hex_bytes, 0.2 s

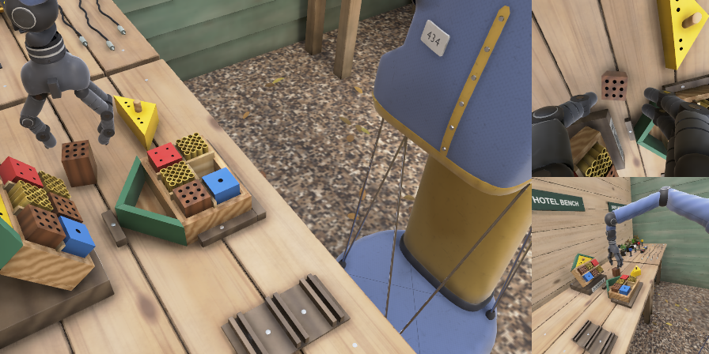R -359 675 762, 1 100 -1, 97 -1 24, 77, tips 0 -50 177, 15 49 178, -15 49 178. Camera 797, 0 72 69, 100 -1 0

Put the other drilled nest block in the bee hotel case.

85D7728318008008007EC800800800800800800800800800
